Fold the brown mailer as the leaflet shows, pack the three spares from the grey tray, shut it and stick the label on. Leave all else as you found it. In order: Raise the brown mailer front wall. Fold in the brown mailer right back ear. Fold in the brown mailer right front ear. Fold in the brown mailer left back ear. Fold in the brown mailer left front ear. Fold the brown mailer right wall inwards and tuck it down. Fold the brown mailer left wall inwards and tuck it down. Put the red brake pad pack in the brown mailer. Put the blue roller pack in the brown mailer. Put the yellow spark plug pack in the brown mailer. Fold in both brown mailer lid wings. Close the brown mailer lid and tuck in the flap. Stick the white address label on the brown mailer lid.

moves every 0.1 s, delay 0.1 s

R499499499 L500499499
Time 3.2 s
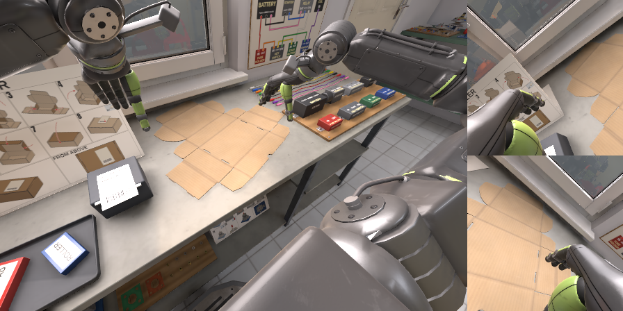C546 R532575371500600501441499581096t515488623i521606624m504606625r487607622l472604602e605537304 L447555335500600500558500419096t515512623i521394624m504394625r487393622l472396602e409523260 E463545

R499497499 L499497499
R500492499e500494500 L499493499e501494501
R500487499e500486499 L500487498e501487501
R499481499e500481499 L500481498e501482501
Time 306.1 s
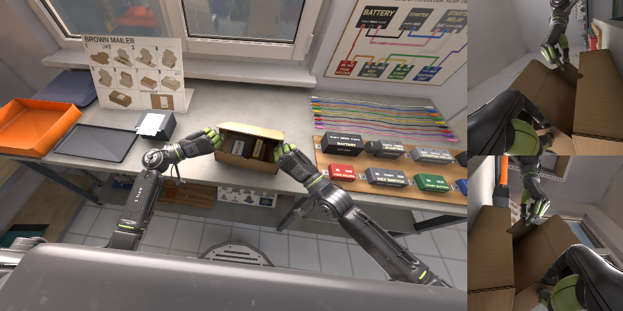C556 R539618335493526596415447508000t514540623i517553624m507545562r490543556l478542551e605612225 L489621349558526578425553538000t514461623i517446624m507455562r490457556l478458550e426628252 E506556

Lt500501500i501500500
R500500501t503507498i501492497 Lt500503500i500498500
Rt504509497i502491496 Lt500505500i500496500
Rt504511496i502489495 Lt502513500i499488500m500501505r500500503l501502502
Rt503513495i502487494 Lt502514500i498489501m500501506r500501504l501502505
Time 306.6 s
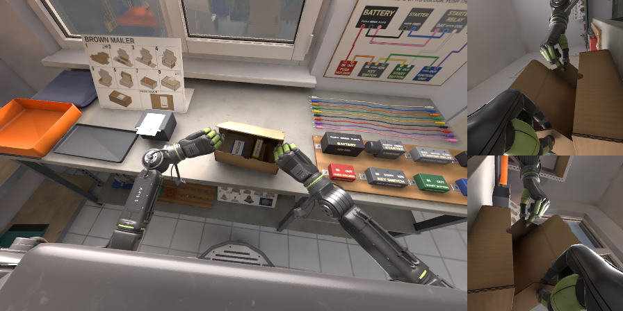C556 R539618335493526596415447508000t514539623i517553624m507545562r490543556l478542551e605612226 L489621349558526578424553538001t513465624i517443625m507455563r490457556l478458551e426628252 E506556

Rt503513496 Lt503513500i498491501m499500507r500502507l500501504
Ri502488495 Lt501505500m499500506r500501504l500501506
Lt500499500i499498500m500500505r500499503
Lm500501504r500500502l501501504
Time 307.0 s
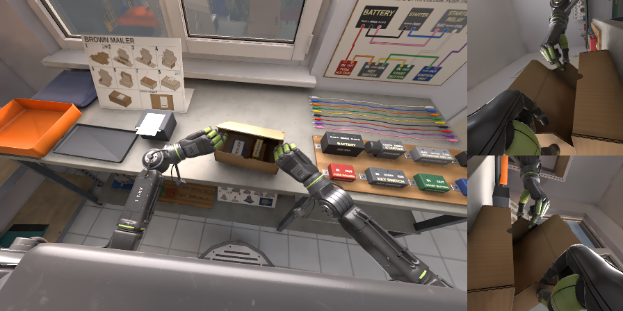C556 R539618335493526596415447508000t514540623i517553624m507545562r490543556l478542551e605612225 L489621349558526578425553538019t515478624i516432626m506456571r490459562l478461557e426628252 E506556

L498499497m500500502r500500502l501500502
L496499494
L494498491t500499501r500500501
L494497488r500501501e497500489
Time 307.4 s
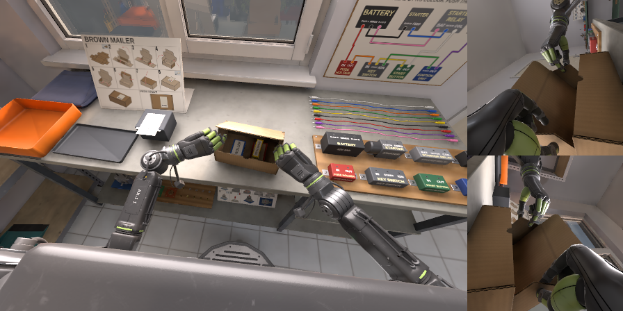C556 R539618335493526596415447508000t514540623i517553624m507545562r490543556l478542551e605612225 L488621347558526578424553538017t515476624i515431625m506457574r490459565l479461559e426628251 E506556

L492496486m500500501e496499486
L490495486r500501501e493498486
L485494489e490498489
L481494493499501500500t500505500i500495500e489497493
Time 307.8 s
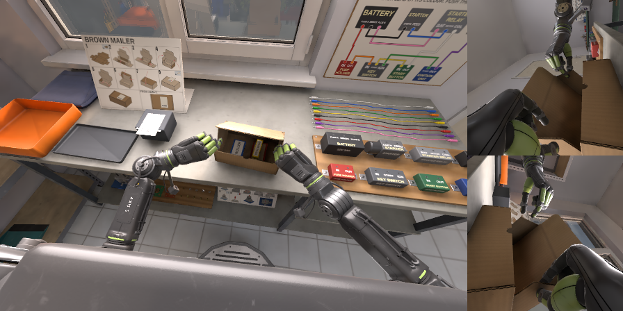C556 R539618335493526596415447508000t514540623i517553624m507545562r490543556l478542551e605611226 L484619341558526578424553538016t515475625i515431625m506457574r490460566l479461560e423628245 E506556

L486494498493501496500t500517500i500483500
L493496503487500492500t500524500i500476500
Rt504511496i502489495 L496496506484500491500
Rt504512495i502487494 L496496506484500491500
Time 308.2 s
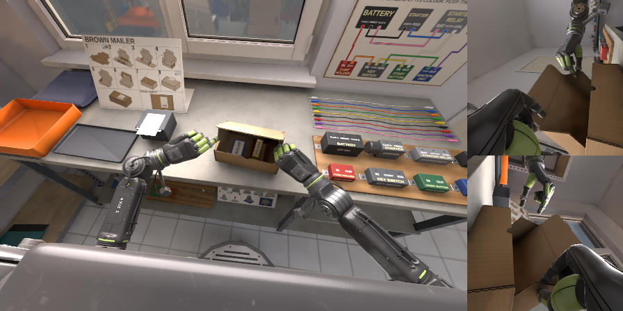C556 R539618335493526596415447508000t514540623i517553624m507545562r490543556l478542551e605612226 L479617341560532573429563531044t515493625i515412626m506457575r490460566l479461560e420627244 E506556

L496496506484500491500
L496496506484500490500
Ri502488495 L497496506484500490500
L497496506484500491500
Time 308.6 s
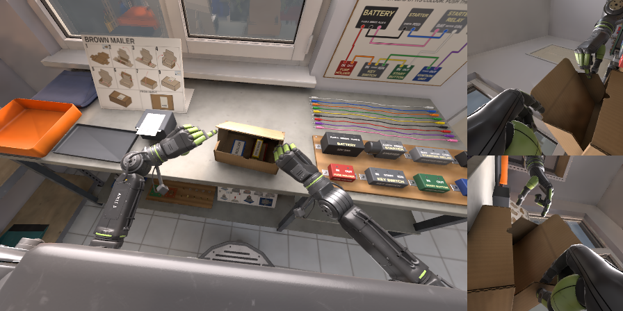C556 R539618335493526596415447508000t514540623i517553624m507545562r490543556l478542551e605612226 L478616343565541564439578513053t515500625i515407625m506457575r490460566l479461560e417626247 E506556

L496496506484500491500e498499505
L496497506484500491500
L497497505484500491500
L498498505484500491500
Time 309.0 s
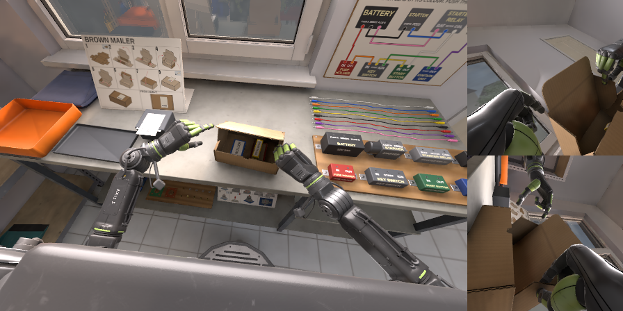C556 R539618335493526596415447508000t514540623i517553624m507545562r490543556l478542551e605612225 L476615345571546553450586492053t515500625i515407625m506457575r490460566l479461560e416625249 E506556

L498498506484500490500
L498498506485500490500
L500499505485500491500
L502500505484500491500
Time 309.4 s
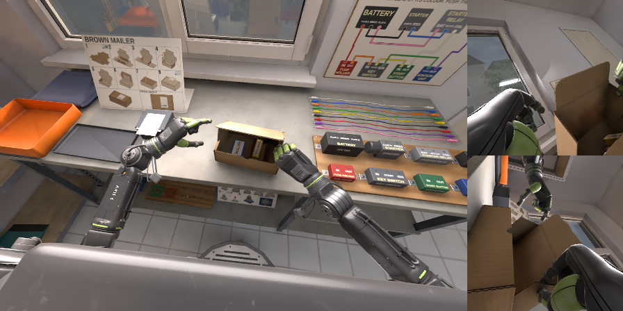C556 R539618335493526596415447508000t514540623i517553624m507545562r490543556l478542551e605612225 L476615348578547541462588470053t515500625i515407625m506457575r490460566l479461560e413624252 E506556

L503501506484500491500
Rt505512496 L505502506484500491500
L508503505484500491500
L509504504486500491500e504501503
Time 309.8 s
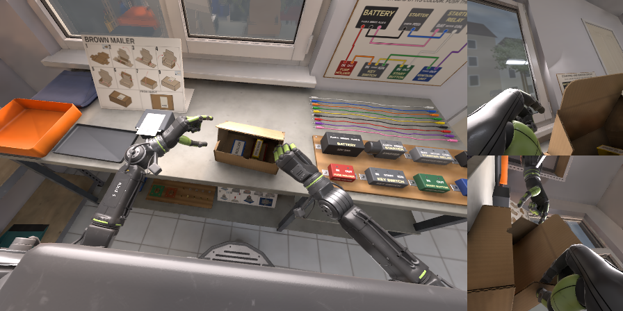C556 R539618335493526596415447508000t514540623i517553624m507545562r490543556l478542551e605612225 L478616350584546529474582449053t515500625i515407625m506457575r490460566l479461560e412623254 E506556

L505502503491500495500e504502502
Le502501500
hold
hold
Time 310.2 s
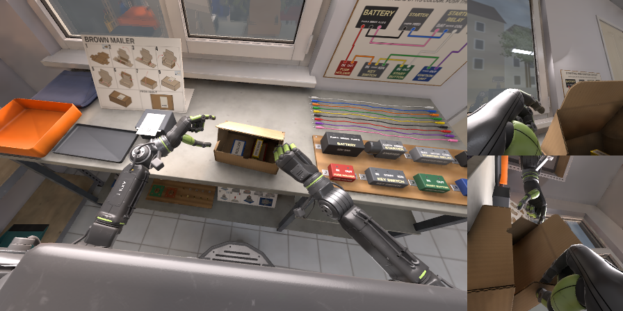C556 R539618335493526596415447508000t514540623i517553624m507545562r490543556l478542551e605612225 L480616350587543524478577440053t515500625i515407625m506457575r490460566l479461560e413623255 E506556

L511504504t500501500i500499500
L521508508500499499500
L521509508
L515507505
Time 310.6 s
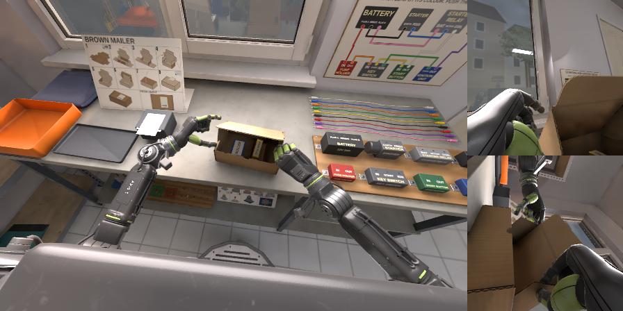C556 R539618335493526596415447508000t514540623i517553624m507545562r490543556l478542551e605612225 L486619352587543524479577439055t515501625i515406625m506457575r490460566l479461560e416624257 E506556

L507503502
L502501500
hold
Lt500497500i500505500
hold
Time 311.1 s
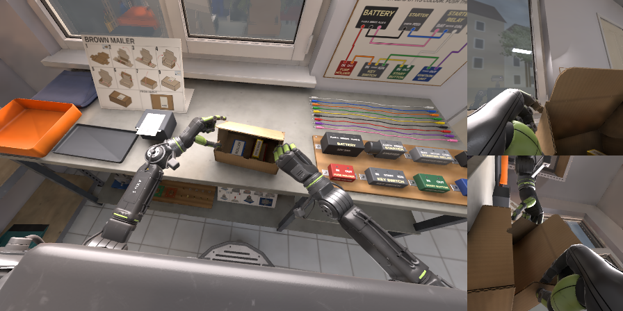C556 R539618335493526596415447508000t514540623i517553624m507545562r490543556l478542551e605612225 L489620353587543525479577440055t515501625i515406625m506457575r490460566l479461560e419625258 E506556

Lt500497500i500505500
Lt500497500i500505500
Lt500497500i500505500
Lt500497500i500505500
Lt500497500i500505500
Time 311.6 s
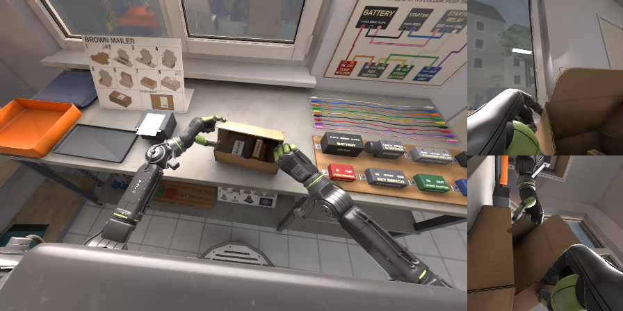C556 R539618335493526596415447508000t514540623i517553624m507545562r490543556l478542551e605612225 L489620353587543525479577440046t515496625i515414625m506457575r490460566l479461560e419625258 E506556

Lt500497500i500505500
Lt500497500i500505500
Lt500497500i500499500
Rt505510496i502489495 Lt500501500i500501500
Rt505512496i502487495 Lt500496500i500506500m500500499r500500499l500500499
Lt500492500i501512499m500500497r500500497l500500497
Lt500488499i501514498l501500497
Lm500500497r500500497
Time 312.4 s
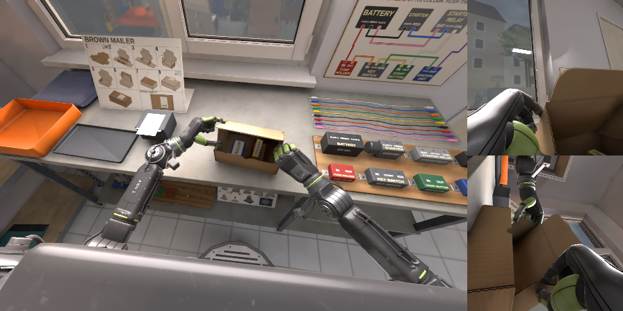C556 R539618335493526596415447508000t514540623i517553624m507545562r490543556l478542551e605612225 L489620353587543525479577440040t515492625i515419626m506456573r490460565l479461558e419625258 E506556

Lt500487499i501514498m500500497r500500497l501499497
Lm500500497
Lm500500497r500500497
Lm500500497r500499497l500500498
hold
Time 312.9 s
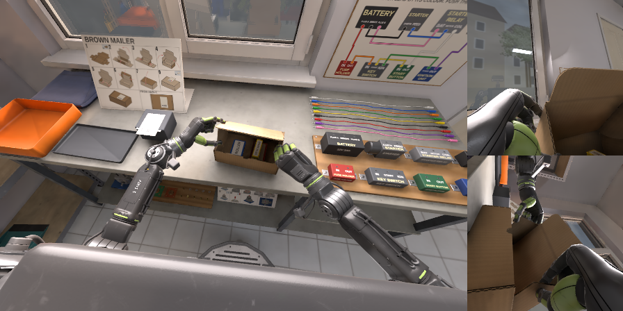C556 R539618335493526596415447508000t514540623i517553624m507545562r490543556l478542551e605612225 L489620353587542525480577440038t515491624i515420625m506456568r490460560l479460554e420625258 E506556

Lm500500497r500499498l500500498
hold
Lm500500497r500499498l500499499
Rt504509497i502490496
Rt501503499i500497499
Rt500499500i500501500 Lm500499499r499499499l500499499
Rt500497500i499503500
